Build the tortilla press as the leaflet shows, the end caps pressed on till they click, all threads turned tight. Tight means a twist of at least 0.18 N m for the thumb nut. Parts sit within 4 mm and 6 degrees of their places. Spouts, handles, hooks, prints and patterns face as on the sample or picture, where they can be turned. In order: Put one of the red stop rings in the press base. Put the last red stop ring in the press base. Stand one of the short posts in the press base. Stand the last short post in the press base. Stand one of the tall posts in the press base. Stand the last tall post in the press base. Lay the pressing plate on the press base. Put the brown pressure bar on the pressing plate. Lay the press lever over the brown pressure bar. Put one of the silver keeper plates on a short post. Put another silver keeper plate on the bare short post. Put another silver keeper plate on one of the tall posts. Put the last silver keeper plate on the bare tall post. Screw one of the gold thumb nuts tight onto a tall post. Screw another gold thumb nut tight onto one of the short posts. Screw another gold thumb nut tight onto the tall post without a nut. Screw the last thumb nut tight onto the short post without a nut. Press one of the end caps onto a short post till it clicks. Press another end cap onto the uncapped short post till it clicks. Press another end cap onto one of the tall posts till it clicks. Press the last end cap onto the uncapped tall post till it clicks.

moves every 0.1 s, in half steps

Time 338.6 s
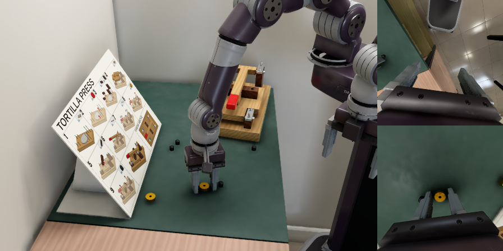C534 R508682451500600499402500478033e538565470 L585637421500600501573501432094e628526433

hold
hold
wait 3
R502484502
R505466507500496502500
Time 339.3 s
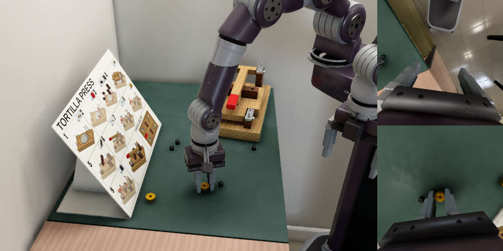C534 R508681451500600499402500478024e538564470 L585637421500600501573501432094e628526433

R514446530500488500500
R525434553500478500500
R535436578502470500500
R543446593502462500500
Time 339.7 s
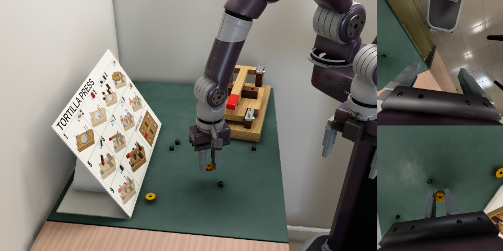C534 R512670461499600499406499465024e542551477 L585637421500600501573501432094e628526433

R543452597502460498500
R544452599502460498500
R546452599502460500500
R546452599502460500500
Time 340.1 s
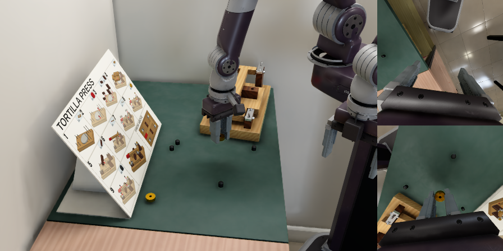C534 R521660481499600499420499440024e547539491 L585637421500600501573501432094e628526433

R546452599502460500500
R546452601502460498500
R546456601502460498500
R546462601502458500500
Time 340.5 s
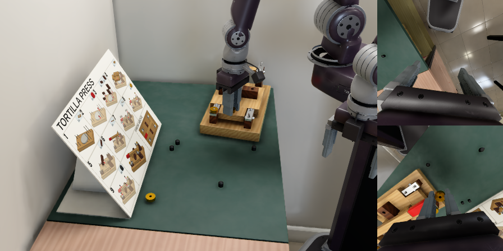C534 R530651502499600499441499419024e556529505 L585637421500600501573501432094e628526433

R546468603504458499500
R548472604504458499500
R548474604502458498500
R549474606502458498500
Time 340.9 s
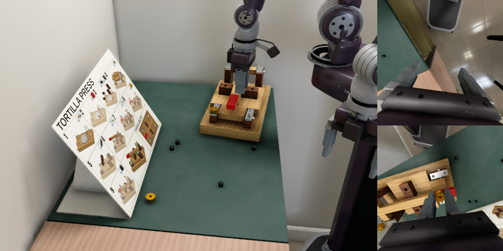C534 R539645523499600499467499405024e565524517 L585637421500600501573501432094e628526433

R547474607504456499500
R548474604504456499500
R547474607504456497500
R547474607502458498500
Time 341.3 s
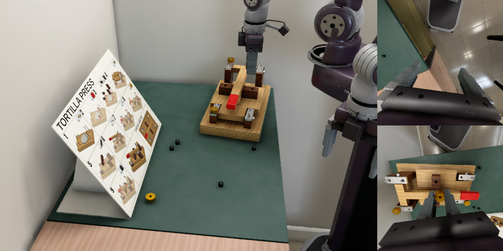C534 R549640545499600500498500400024e574521526 L585637421500600501573501432094e628526433

R549480606502458498500
R548490604502458500500
R546506601504460497500
R541520591504462497500
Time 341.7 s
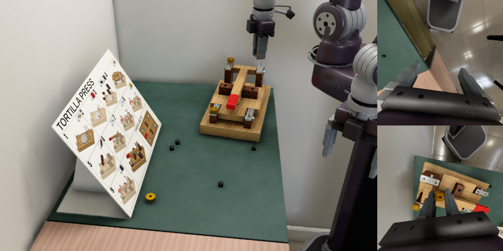C534 R558638566500600500527500404024e579522536 L585637421500600501573501432094e628526433

R531522566502472498500
R522516543502482500500
R511506521
R505500505
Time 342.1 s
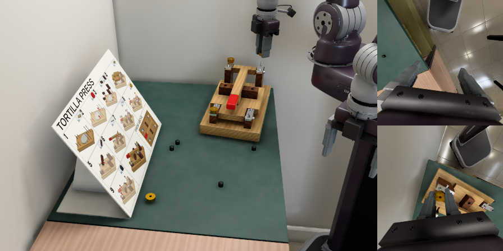C534 R563642576500600500541500409024e579525544 L585637422500600500573501432094e628526433

hold
hold
hold
hold
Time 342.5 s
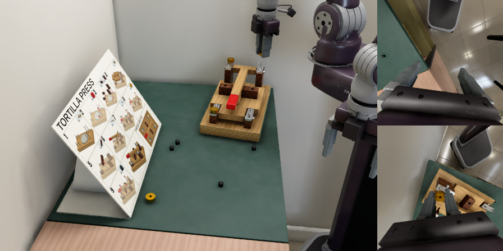C534 R563642577501600501541501409024e579525544 L585637421500600500573501432094e628526433

hold
R500498498
hold
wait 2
R502510500
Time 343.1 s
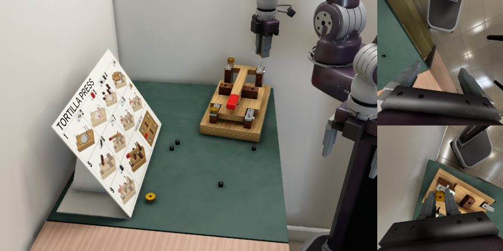C534 R562642576501600501541501409024e579525544 L585637421500600500573501432094e628526433

R502520500
R502524500500498502500
R502522500
R502518498
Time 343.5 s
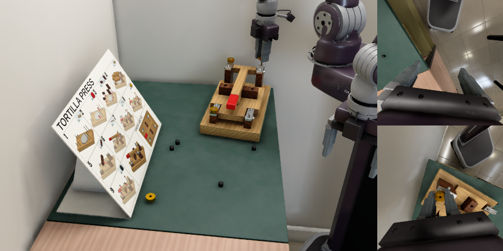C534 R562647577500600501542501409024e578528547 L585637421500600500573501432094e628526433

R502514498
R502512498
R502514498
hold
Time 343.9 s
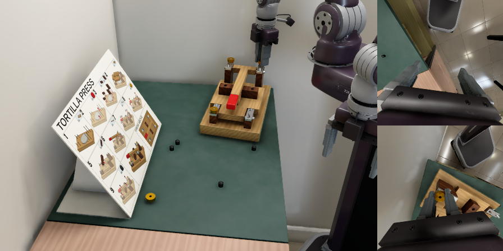C534 R562650577500600501542501409024e577531549 L585637421500600500573501432094e628526433

R502502500
hold
hold
R502502498500524500500
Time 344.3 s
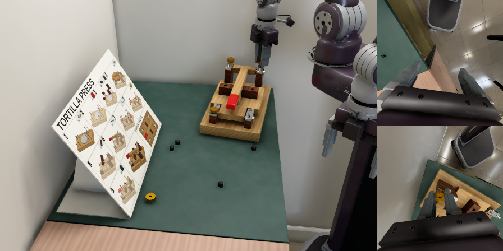C534 R562650577500600501542501409024e576531549 L585637421500600500573501432094e628526433

R502502498500550500500
R502502498500580500500
R502502498500602500500
R500502498500612500500
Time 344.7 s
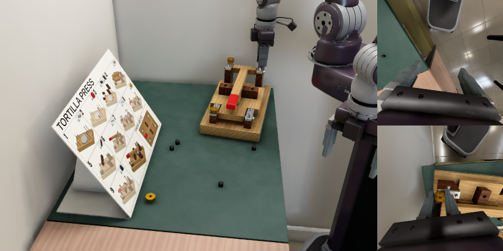C534 R562650577500600501491501400024e576531549 L585637421500600500573501432094e628526433

R500502498500614500500
R500502498500616500500
R500502498500616500500
R500502498500616500500
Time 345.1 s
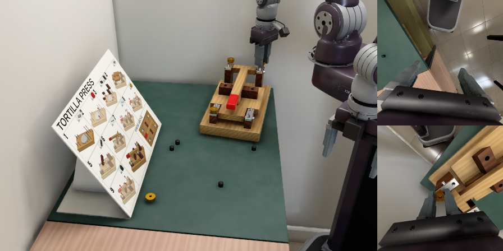C534 R562650577500600501422500438024e576531549 L585637421500600500573501432094e628526433

R500502498500618500500
R500502498500614500500
R500502498502616500500
R500502498502616500500
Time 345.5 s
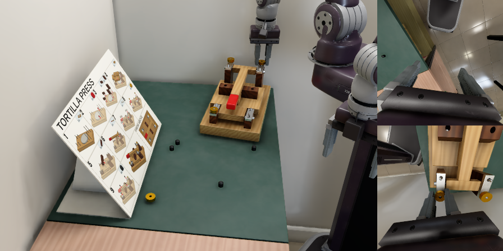C534 R562650577500600501400500505024e576531549 L585637421500600500573501432094e628526433

R500502498500616500500
R500502498500616500500
R500502498500616500500
R500502498500616500500
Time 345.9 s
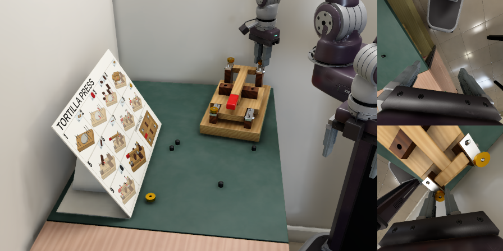C534 R562650577500600501444500583024e576531549 L585637421500600500573501432094e628526433

R500502498500616500500
R500502500500616500500
R500502500502612500500
R500502500502594500500
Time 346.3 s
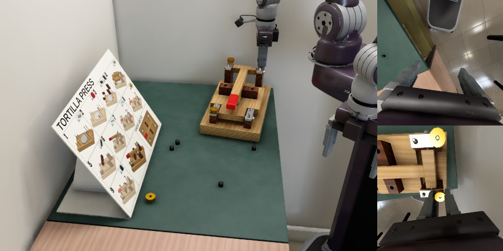C534 R562650577500600501522499598024e576531549 L585637421500600501573501432094e628526433

R500502500500568500510
R500502500500538500508
hold
hold
